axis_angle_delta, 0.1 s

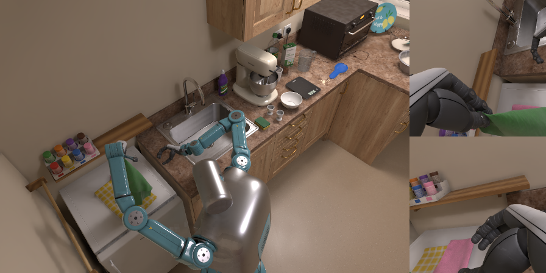R 522 -198 1071, 46 71 -53, 85 -52 5, 41, tips 15 19 124, 21 75 125, 4 75 125. L 584 0 1303, 25 9 -96, -47 88 -4, 0, tips 15 -45 125, 25 -51 126, 4 -51 125. Base. Camera -193 579 2399, 32 -58 -75, -91 -41 -6

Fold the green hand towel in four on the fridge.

right position: 0.2 -0.1 -0.4; rotation: 0.00 0.00 1.00 0.5; gripper: 4.1; thumb: 0.0 0.0 0.0; index: 0.0 0.0 0.0; middle: 0.0 0.0 0.0
left position: -0.2 -0.2 0.0; rotation: 0.41 -0.33 -0.85 7.6; thumb: 0.2 -2.0 -0.9; index: -0.6 1.5 -0.7; middle: 0.1 0.7 -0.4
base: 0.0 0.0 0.0
